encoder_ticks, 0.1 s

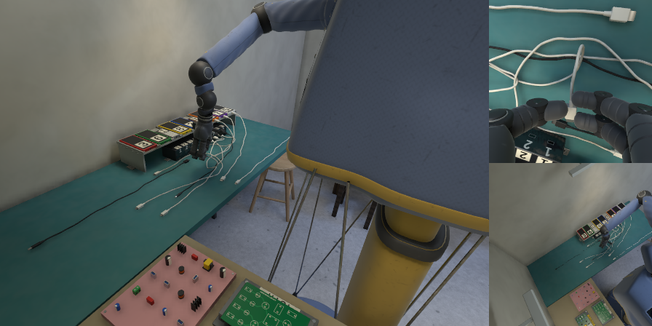R joints 87 32 -117 115 -67 -25 67, 641 -150 66, 16 -7 -98, -23 97 -11, 5, tips 0 -15 159, 15 10 160, -15 16 162. Torso joints 848. Base. Camera -7 686 629, 40 -77 -49, -87 -49 5
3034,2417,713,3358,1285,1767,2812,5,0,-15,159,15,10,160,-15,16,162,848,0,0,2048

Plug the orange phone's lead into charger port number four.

3033,2475,708,3351,1290,1770,2844,0,0,-1,151,15,0,154,-15,2,154,852,0,0,2048
